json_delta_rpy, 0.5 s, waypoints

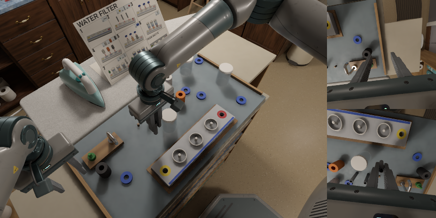R 570 90 144, 1 0 -100, 1 100 0, 14. L 600 376 177, 0 0 -100, 0 100 0, 58. Base. Camera 304 285 738, 41 -37 -83, -70 -71 -3

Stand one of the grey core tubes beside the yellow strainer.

{"right": {"position": {"x": -106.9, "y": -5.0, "z": -11.6}, "rotation": {"roll": 0.0, "pitch": 0.9, "yaw": 0.3}, "grip": 0.07}, "left": {"position": {"x": 0.7, "y": 0.5, "z": -0.4}, "rotation": {"roll": -0.1, "pitch": 0.0, "yaw": 0.0}}, "base": {"forward": -0.2, "left": 0.1, "turn_left": 0.0}}
